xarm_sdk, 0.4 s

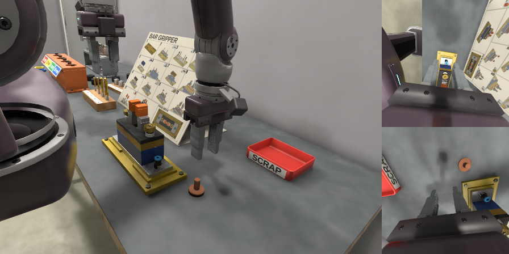R 397 -114 58, 0 1 -100, -100 -1 0, 37. L 280 151 197, 0 0 -100, 100 0 0, 34. Base. Camera 90 -442 317, 57 71 -42, 80 -60 6
right.set_servo_cartesian([397.1, -114.2, 58.5, 179.9, 0.3, -89.6])
right.set_gripper_position(335)
left.set_servo_cartesian([280.3, 151.0, 196.8, 180.0, -0.2, 89.7])
left.set_gripper_position(307)
base.move(0.0, 0.0, 0.0)

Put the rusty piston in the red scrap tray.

right.set_servo_cartesian([381.8, -127.0, 57.6, 179.9, 0.3, -89.6])
left.set_servo_cartesian([280.5, 151.1, 196.7, 180.0, -0.2, 89.7])
